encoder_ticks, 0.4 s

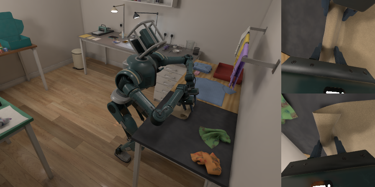R joints 68 17 -73 108 -129 91 170, 453 31 805, 39 20 -90, -92 0 -39, 40. L joints 91 50 -97 123 67 -66 -15, 452 129 806, 38 -21 -90, -92 0 -39, 40. Torso joints 249. Base. Camera 576 -1010 1592, -39 73 -57, 86 50 6
2822,2237,1218,3277,579,3088,3986,40,3081,2613,943,3443,2814,1293,1883,40,249,0,0,2048

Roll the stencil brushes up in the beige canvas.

2787,2245,1190,3345,400,3088,4007,31,3052,2634,923,3517,2603,1308,1977,31,250,0,0,2048
